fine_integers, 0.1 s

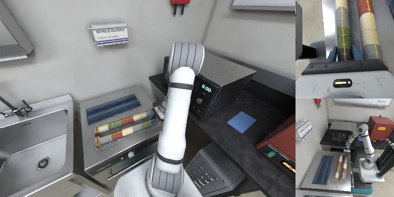R 377 -118 40, 6 63 -78, 100 -8 1, 47. Base. Camera -2 111 673, 65 -35 -67, -47 -88 0
37686,-11826,3951,-19123,-17648,-6841,4694,0,0,0

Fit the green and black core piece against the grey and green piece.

37616,-11723,3899,-19121,-17652,-6852,5794,-7,-1,3
